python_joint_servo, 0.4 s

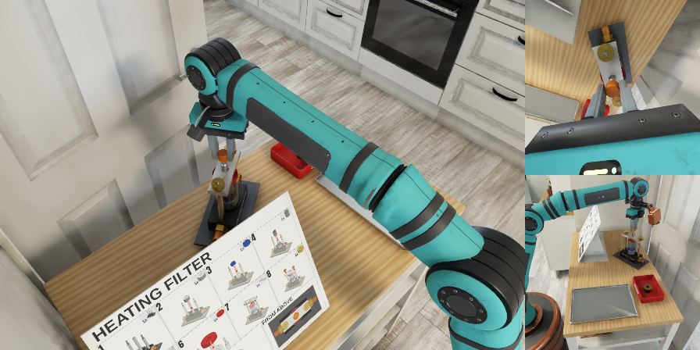R joints -22 19 63 0 98 61, 776 292 223, 0 0 -100, 62 78 0, 24. Camera 154 507 893, 59 -30 -75, -45 -89 0
arm.servo_j([-0.388, 0.324, 1.105, 0.000, 1.712, 1.056])
arm.gripper.move(0.024)

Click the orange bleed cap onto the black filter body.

arm.servo_j([-0.388, 0.321, 1.120, -0.003, 1.697, 1.055])
arm.gripper.move(0.000)
